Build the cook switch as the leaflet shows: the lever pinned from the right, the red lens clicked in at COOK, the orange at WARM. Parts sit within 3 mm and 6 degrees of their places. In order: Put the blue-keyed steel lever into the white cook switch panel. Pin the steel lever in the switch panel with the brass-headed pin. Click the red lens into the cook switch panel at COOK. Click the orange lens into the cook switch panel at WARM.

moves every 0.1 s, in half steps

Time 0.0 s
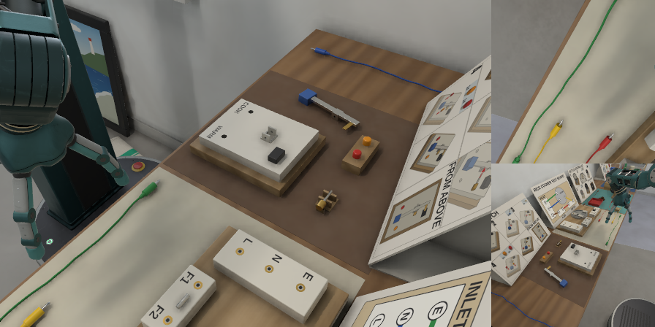C545 R430615351500600500581500442148t500416653i573542653m427542653e422540400

hold
B503500504
B510500515
B521501531
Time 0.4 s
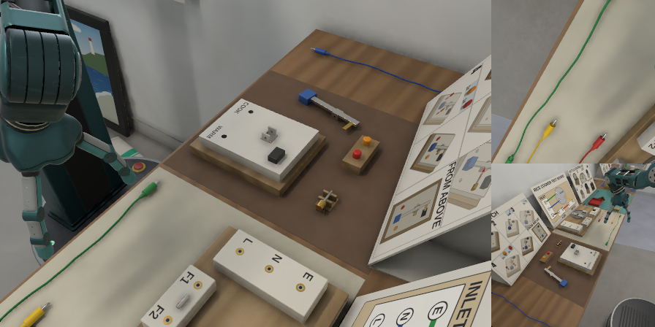C545 R435614351501600500583499444148t500416653i573542653m427542653e425540400

R506502499 B531501546
R511504499 B540502557
R511504499 B546503566
B550503574
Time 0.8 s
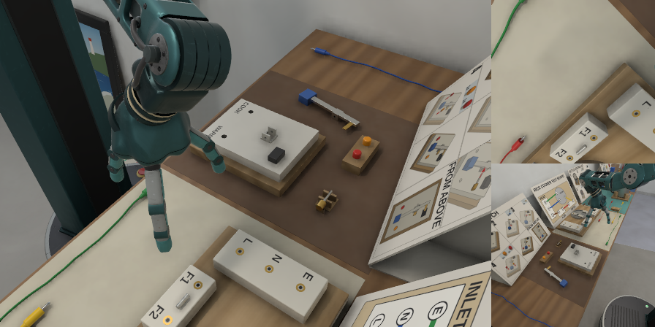C545 R472615353500600500591500459148t500416653i573542653m427542653e450540400

B551504574
B551504574
B548503569
B543503560
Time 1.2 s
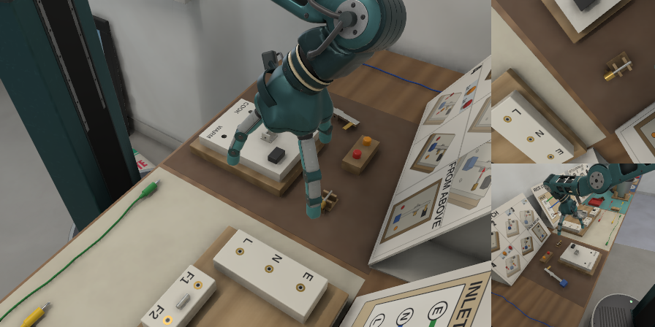C545 R514615365500600500598500479148t500416653i573542653m427542653e483539406

B536502551
B527501538
B516501522
R492496498
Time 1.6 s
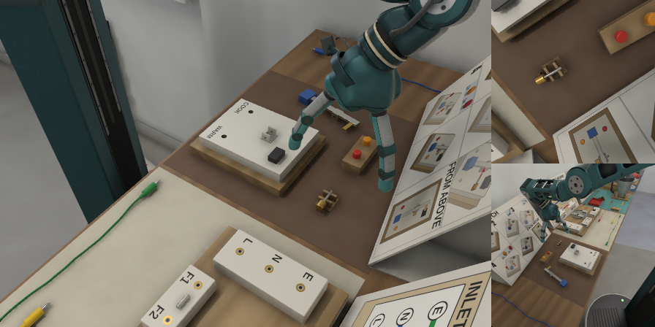C545 R534615373499600500599501489148t500416653i573542653m427542653e502539412

hold
R492498498
hold
hold
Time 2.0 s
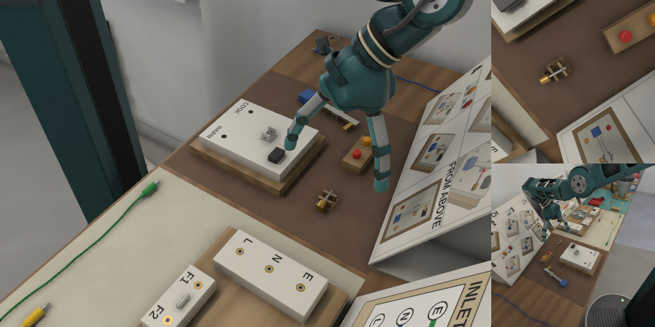C545 R532615373500600500599500488148t500416653i573542653m427542653e501540412

hold
hold
hold
hold
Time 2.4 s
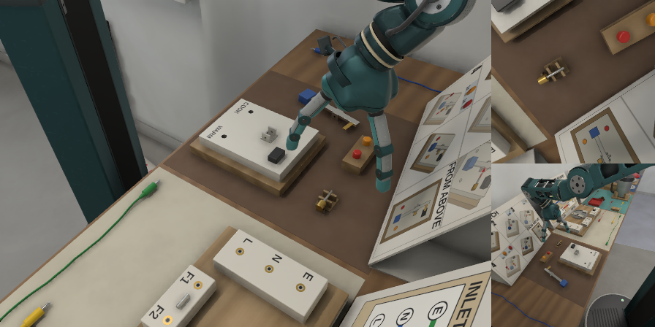C545 R532615373500600500599500489148t500416653i573542653m427542653e501540412

hold
R508500502499488498500t500501500i499500500m501500500
R516502505498476496500t500504501i495497502m505497502
R519502510500468496500t500513504i483490505m517490505
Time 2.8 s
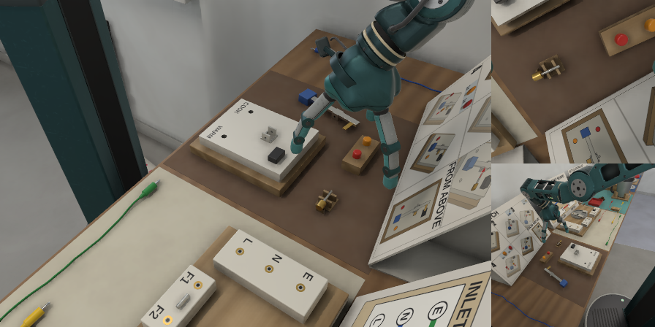C545 R534615374502600500600498500145t500419653i570540654m430540654e501542414

R516500514500462496500t500504500i497498500m503498500
R512502518499460498500i501501498m499501498
R509504520500460500500t500500498i504502497m496502497
R505504527501460502500i500500498m500500498
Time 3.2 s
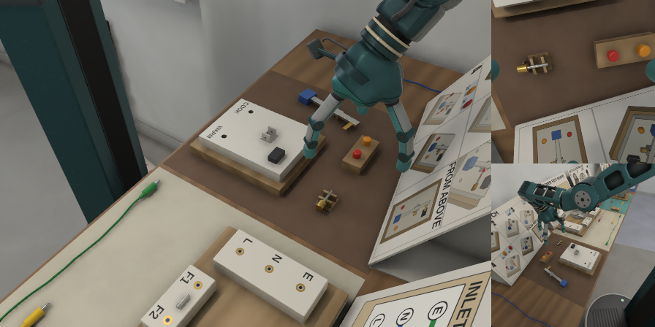C545 R537616378503600501596497528136t500424653i566538653m434538653e500548420

R500506534502462504500t500504499i496498499m504498499
R494506540503462505500t500505499
R491504543504462507500t500507500i495497500m505497500
R489504547506460506500t500509500i496498500m504498500
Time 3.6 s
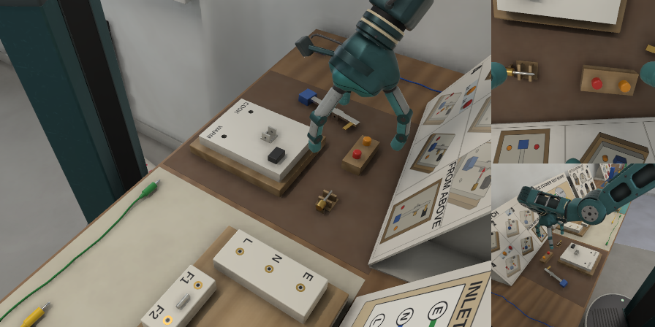C545 R535616386498600503584500554123t500431653i561535653m439535653e496555428

R486504550506462506500t500508500i494497500m506497500
R485504553506462506500t500507500i491495500m509495500
R485502553505462504500t500505500i494497500m506497500
R485502553505460502500t500505500i492495500m508495500
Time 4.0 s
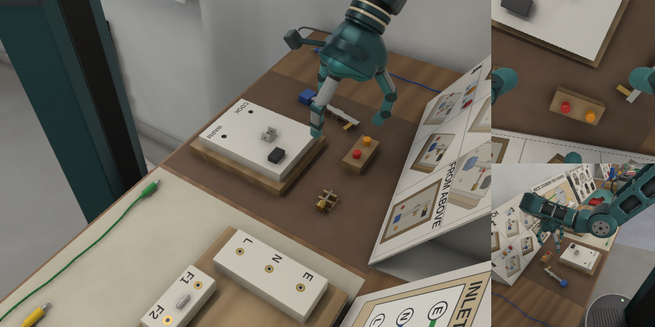C545 R532617397493600506566500575106t500440653i553531652m447531652e490563436

R486504555505460502500t500505500
R488506554504462500500t500506500i491495500m509495500
R489506551504462500500t500507500i494497500m506497500
R490506549505460497500t500507500
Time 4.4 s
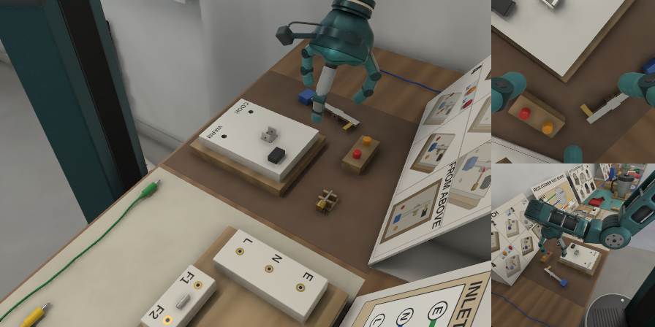C545 R529618408491599507542498591087t500447652i545526652m455526652e482569444

R490506549505460497500t500507500i494497500m506497500
R491506548503462496500t500509500i491495500m509495500
R491506548503462496500t500506500i494497500m506497500
R490508549503462494500t500509500i492496500m508496500
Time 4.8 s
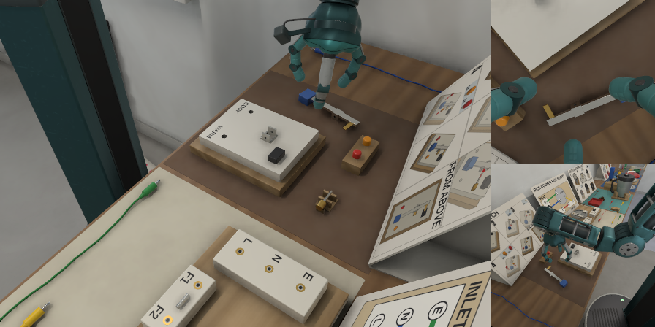C545 R527619418492599507515495599070t500456653i538522653m462522653e474573450

R491512550503462494500i494497500m506497500
R490518553502464495500t500505500
R491524555503468496500t500505500i495497500m505497500
R491532552503480496500t500502499i497498499m503498499
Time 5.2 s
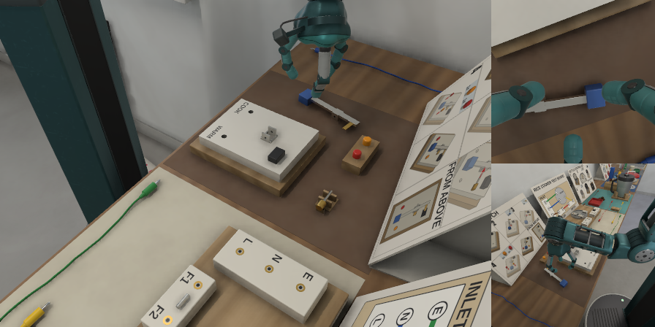C545 R525623429494600506490493599056t500464653i531518653m469518653e464576455

R493538547501490497500t500510497i488493496m512493496
R494536540t500502500i498499500m502499500
R496530531t500505499i493496498m507496498
R498518517t500497502i504502502m496502502
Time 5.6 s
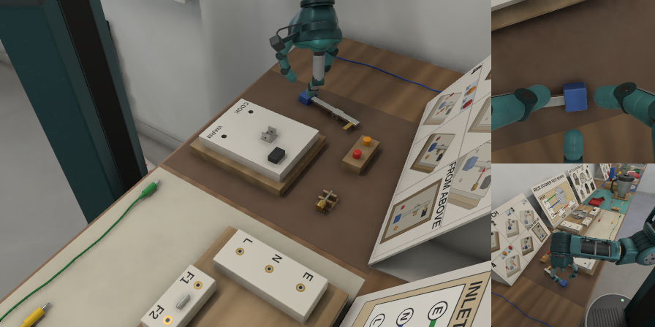C545 R524630437494600506487493599042t500469651i525514651m475514651e460577457

Rt500498501
hold
hold
R506514506
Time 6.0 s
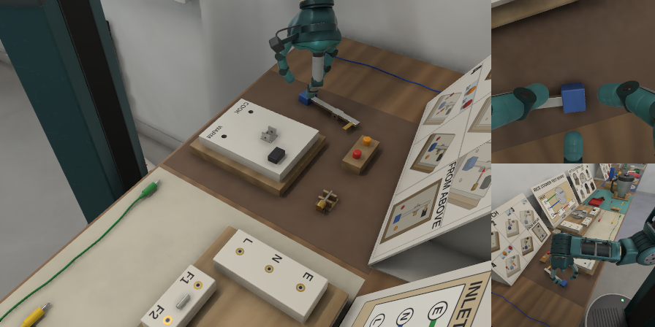C545 R524631437495600506488493599049t500467652i529517652m471517652e459577458

R511528512
R511534512
R506532508
R500530504
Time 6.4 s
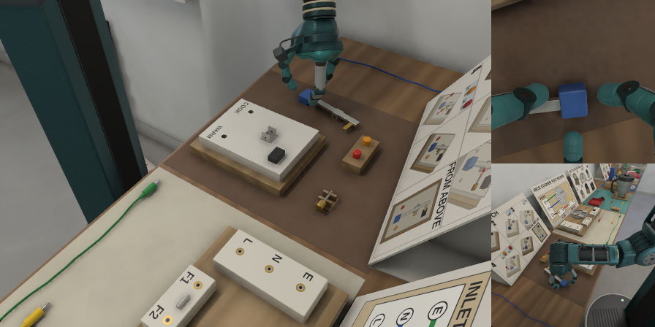C545 R526638439494600506488493599050t500467652i529517652m471517652e461577458

R496526502
R497516499
R500506500
hold
hold
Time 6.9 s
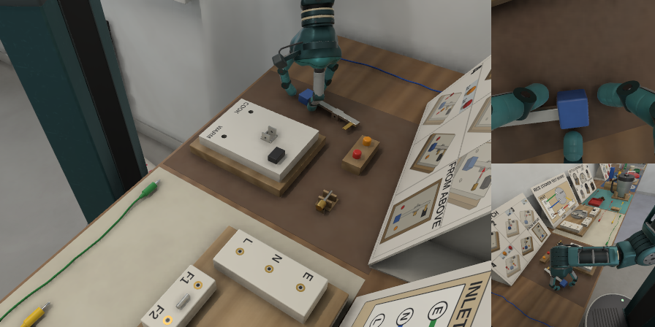C545 R526641439495600506488493599050t500467652i529517652m471517652e461577458

Rt500503500i498499500m502499500
Rt500505500i496498500m504498500
Ri496497500m504497500
Rt500505500i496497500m504497500
Rt500505500i496497500m504497500
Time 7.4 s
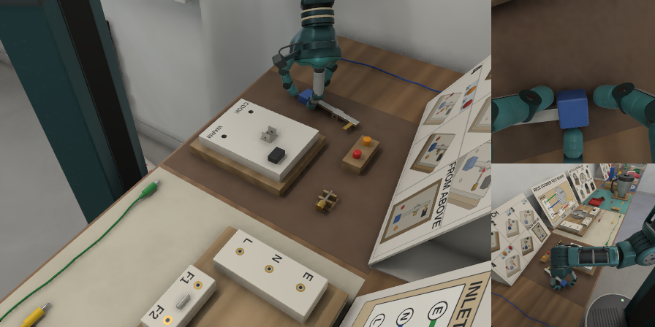C545 R526641439495600506488493599040t500472652i525514652m475514652e461577458

Rt500505500i496497500m504497500
Rt500505500i496497500m504497500
Rt500505500i496497500m504497500
Rt500499500i499500500m504497500
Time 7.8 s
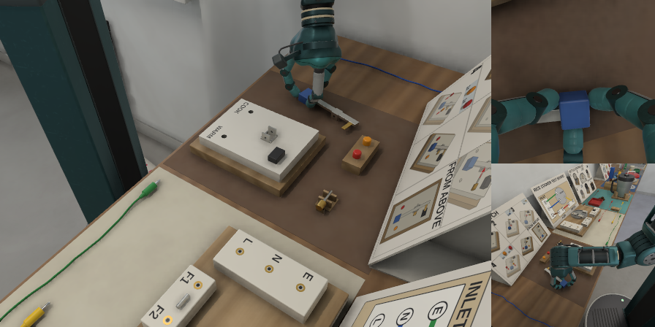C545 R526641439495600506488493599030t500477653i521512653m480512653e461577458

Rt500502499i497498499m503498499
Rt500507497i492495496m507496496
Rt500511496i488493494m511494494
Rt500511495i488493494m511493494
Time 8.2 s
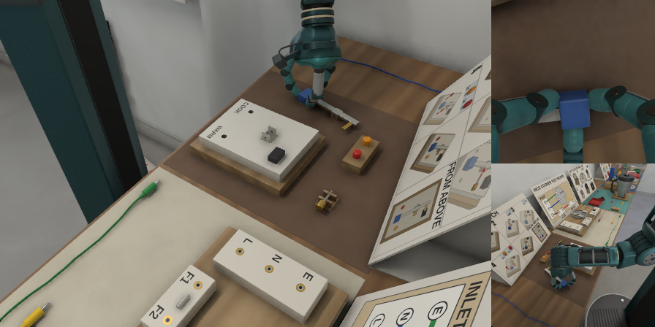C545 R526641439494600506488493599027t500478652i519511652m482511652e461577458

hold
Rt500510496
hold
Ri489493495m510494495
R500498500
R500490500
R500478500
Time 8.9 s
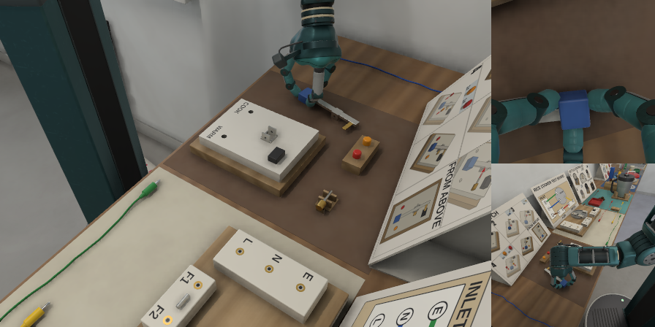C545 R525640439494600506488493599027t500478652i519511652m482511652e461577458

R500468500
R500464500501502502500
R500466500
R502470499500500500500i489492495
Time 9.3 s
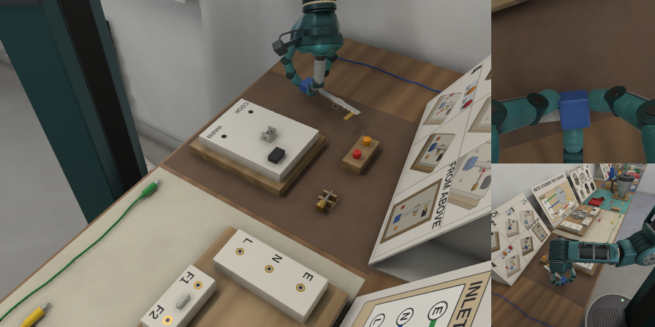C545 R526633439494600507488493599027t500478652i519511652m482511652e461577458

R500482500i489492495m510493495
Ri489492495m510493495
Ri489492495
R500500500i490492495m510493496
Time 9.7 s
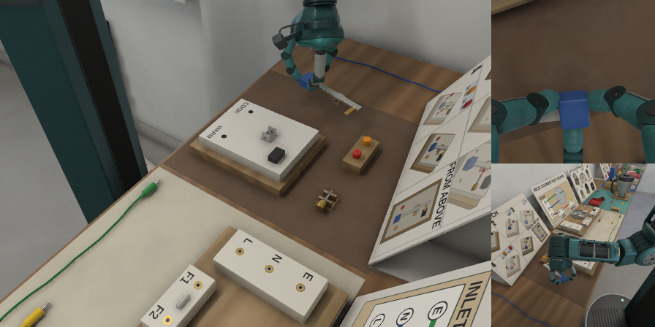C545 R525631439494600506488493599027t500478652i519511652m482511652e461577458

R499496498i490492495m510493496
R492486493i490492495m510493495
R482474487i490492495m510493495
R471464479500498500500i490492495m510493495
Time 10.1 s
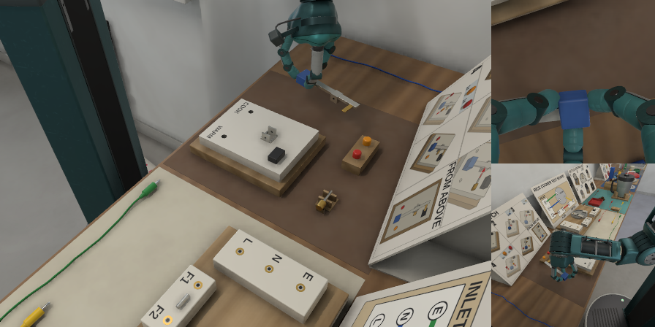C545 R523627438494600507488493599027t500478652i519511652m482511652e460577458

R457458471500496500500i490492495m509493495
R442468459500492500500i490491495m509493495
R430482449500486500500i490491495m509493495
R423492444497482499500i490491495m509493495
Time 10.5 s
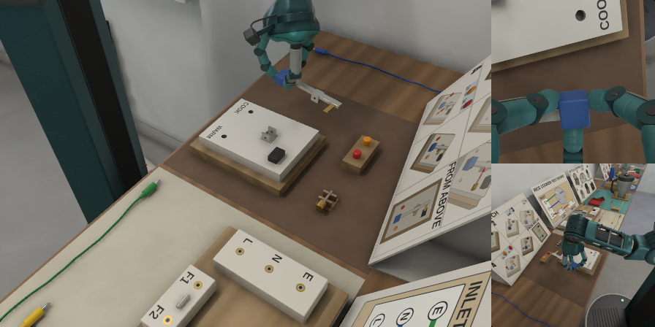C545 R511621428494600506480492598027t500478652i519511652m482511652e450578458

R421496445497480499500i490491495m509493495
R424500447497482499500i490491495m509493495
R432504453497486499500i490491495m509493495
R443506460497490499500i490491495m509493495
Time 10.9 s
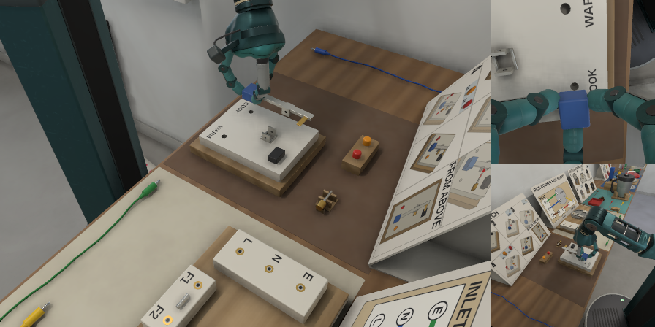C545 R495622417494600505469494595026t500478652i519511652m482510652e438577463

R454508465i490491495m509493495
R463510472498496501500i490491495m509493496
R471510479i491491495m509492496
R484506491500500500500i491491495m509492496
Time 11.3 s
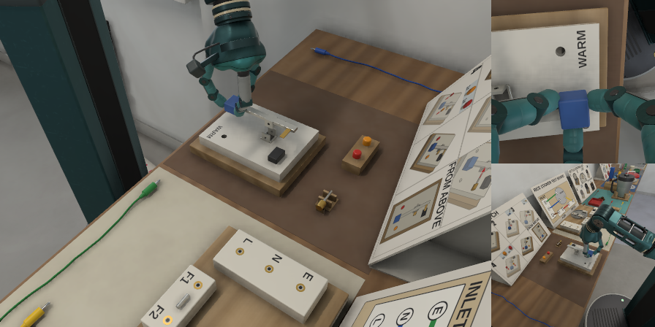C545 R488624412494600504467494594027t500478652i519511652m482511652e436577468

R495502496i491491495m509492495
R500500500i491490495m509492495
Rt500511496i491490495m509492495
R500500500i491490495m509492495
R498508501i491490495m509492495
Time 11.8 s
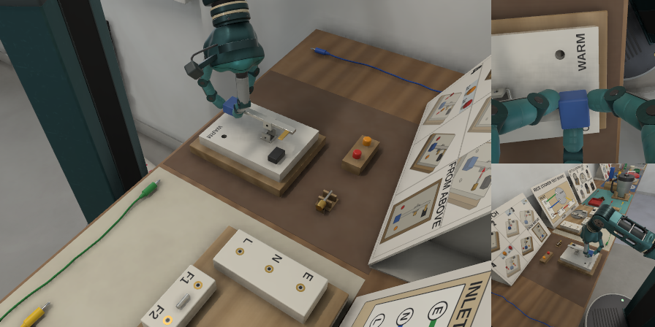C545 R488624412494600504467494594026t500478652i519511652m482510652e436577468

R496514502i491490495m509492495
R498514501499500498500i491490495m508492495
R500510500i491490495m508492495
R501506502i491490495m508492495
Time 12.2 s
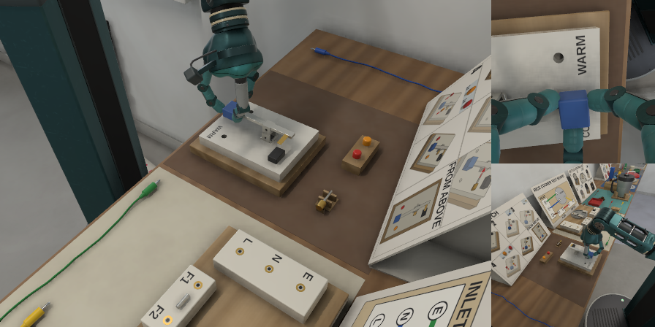C545 R488627412495600504467495594026t500478652i519511652m482511652e435576469

R501506502i491490495m508492495
R500508500i491490495m508492496
R500512500i491490495m508492496
R500512500i491490495m508492496
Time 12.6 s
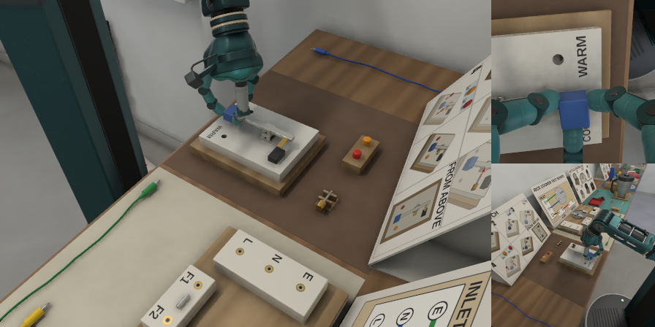C545 R488629412495600504467495594026t500478652i519511652m482511652e435576469

R500510500i491490495m508492495
R502506499i491490495m508492496
R502504499i491490495m508492496
R502504499i491490495m508492496
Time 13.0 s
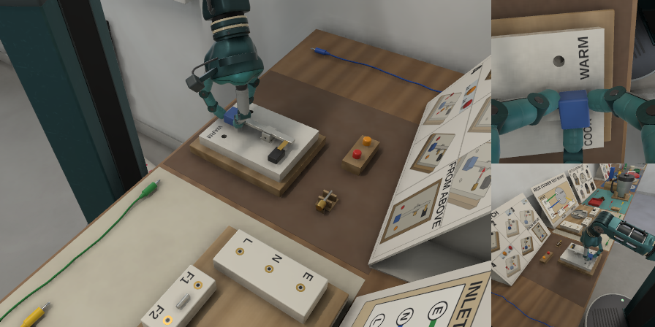C545 R488630412495600504467495594026t500478652i519511652m482511652e435576469

R500504500i491490495m508492496
Ri491490495m508492496
Ri491490495m508492496
Ri491490495m508492496
Ri492490495m508492496
Rt500508497i494492497m506494497
R500500500t500503499i498497499m502498499
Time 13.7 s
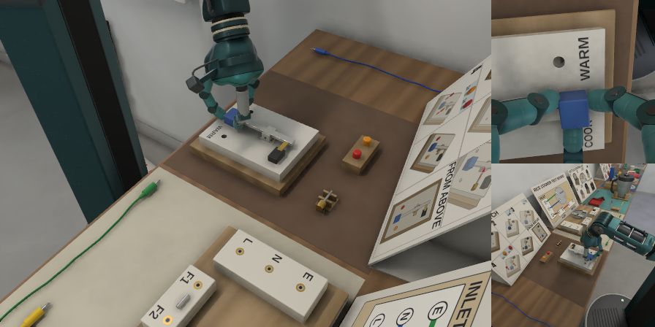C545 R488630412495600504467495594027t500478653i519511652m482511652e435576469

Rt500499500i501500500m499500500
Rt500499500m499501500
Rt500498500i501501500m498501500
Rt500498500i502501500m498501500
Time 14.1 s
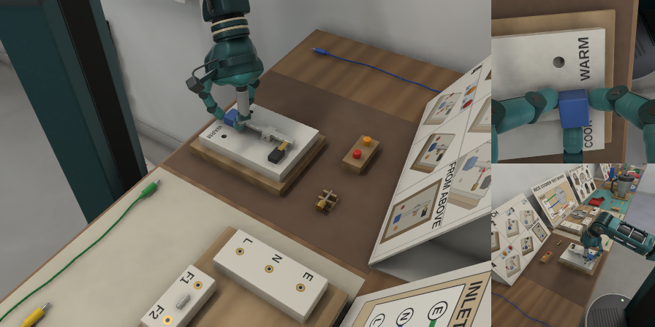C545 R488630412495600504467495594031t500475653i521512652m480512652e435576469

Rt500494500i505503500m495503500
Rt500494500i505503500m495503500
hold
hold
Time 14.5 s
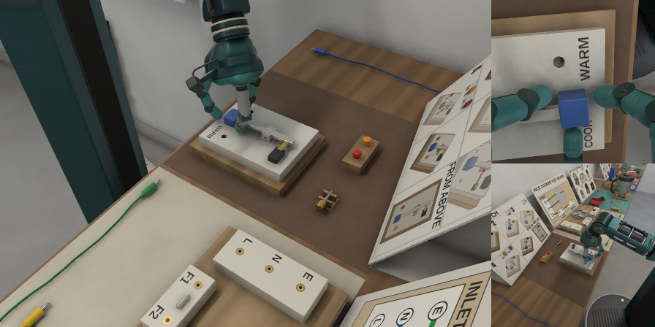C545 R488630412495600504467495594043t500469653i526515653m475515652e435576469

Rm499501500
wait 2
R500484500
R503468496500504500500t500502500i499499500m501500500
R515464476498514501500
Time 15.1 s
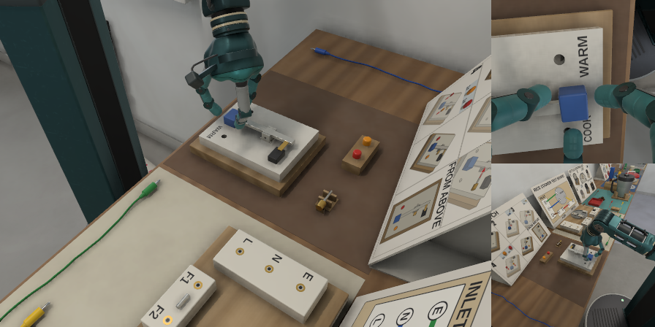C545 R488627412495600504468495595043t500470653i526515653m474515652e435576469

R527472456498526501500t500502500i498499500m502499500
R536486444499534498500t500504499i495497499m504497499
R538496439499538498500t500502500i498499500m502499500
R538500439497538499500t500504499i497498499m503498499
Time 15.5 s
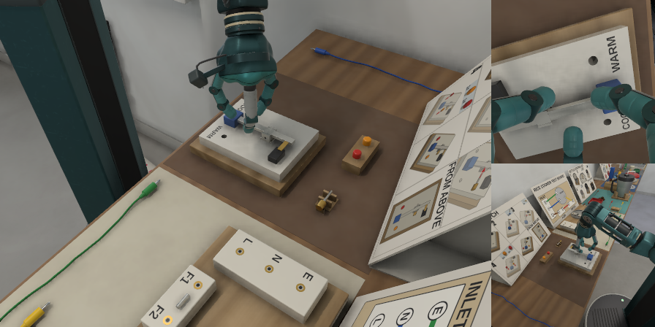C545 R495624401497600504490496599036t500473652i523513652m477513652e446578460

R537498442497536499500t500501500i500500501m501500500
R537498442497536499500t500503499i496498499m503498499
R537500442497536499500t500501500i499499500m501500500
R536500440497536499500t500503500i497498499m502499500
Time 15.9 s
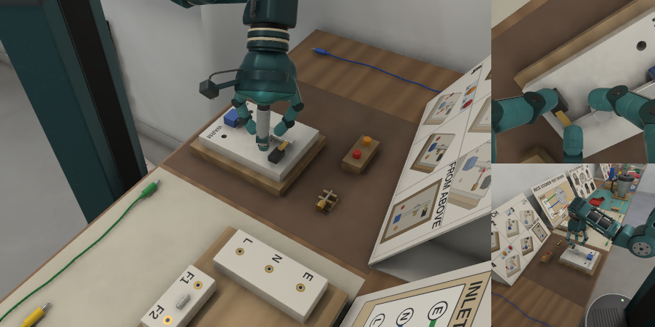C545 R503624389498600503516497599031t500476652i520512652m479512651e458577449

R536500440497536499500t500501501i500500501m500500501
R537500442496536500500t500501500i498499500m501499500
R537500442496536500500t500505498i493496498m506496498
R537504442497534499500t500501500i499500500m500500501
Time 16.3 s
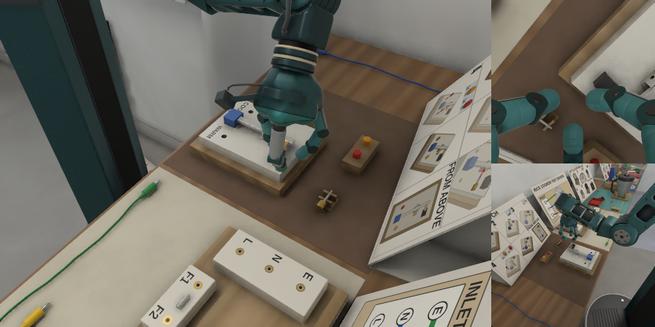C545 R510624377499600501541499591026t500478652i518510652m481511651e470572437

R536512444497530499500t500503499i497498499m503498499
R530524454497522499500t500498501i503502501m499501501
R523534463499514498500
R515536474
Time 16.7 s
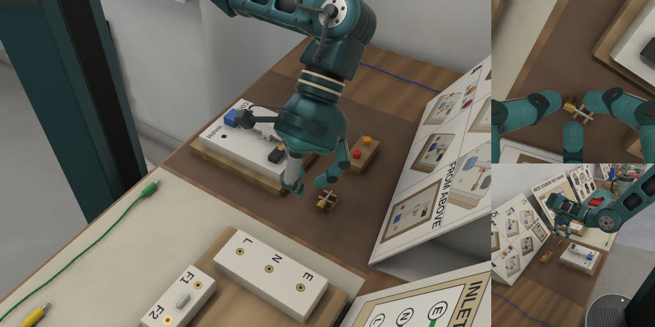C545 R517629367500600500556500583025t500479652i518510652m482510652e480565427

R509530484
R505518493
hold
hold
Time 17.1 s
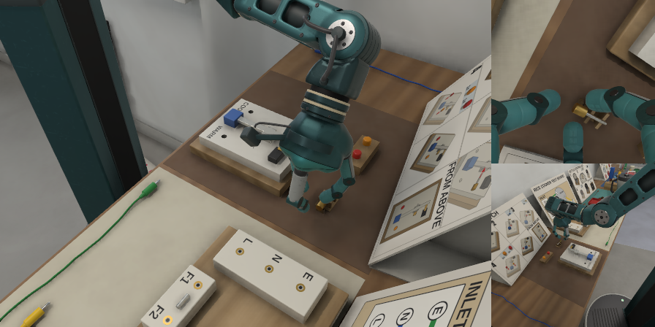C545 R518633364500600500557499582027t500478652i519511652m482511652e482562424

hold
R509508500498502501500
R518518500498504501500
R520522499500504500500
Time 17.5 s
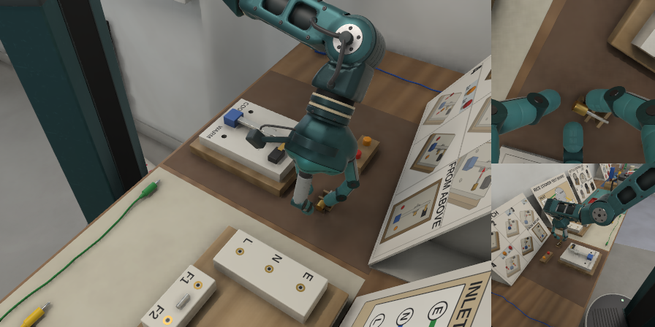C545 R521635364500600500558500581027t500478652i519511652m482511652e484561423

R513524500500504500500
R506522499
R500520500
R498512501
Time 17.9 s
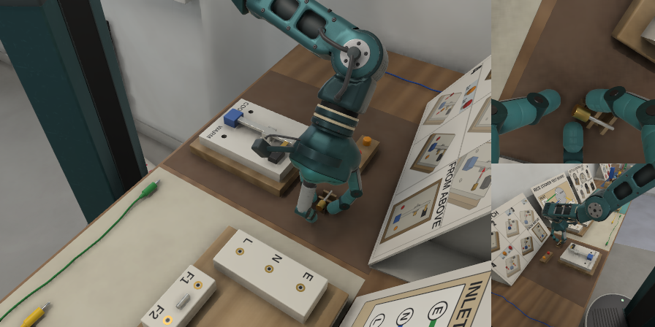C545 R522640364500600500559500581027t500478652i519511652m482511652e488557421

hold
hold
Rt500502500i498499500m502499500
Rt500505500i497498500m504498500
Ri496498500
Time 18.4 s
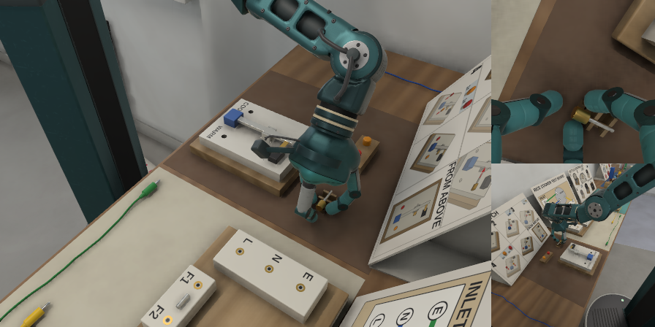C545 R522640364500600500559500581021t500481652i517510652m484509652e488557421

Rt500505500i496498500m504498500
Rt500505500i496498500m504498500
Rt500505500i496498500m504498500
Rt500505500i496498500m504498500
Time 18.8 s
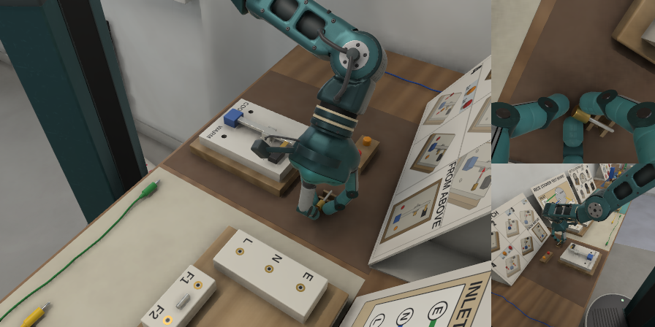C545 R522640364500600500559500581012t500488652i513508653m487507653e488557421

Rt500505500i501500500m499500500
Rt500505500
Rt500505500
Rt500500499i498499499m502499499
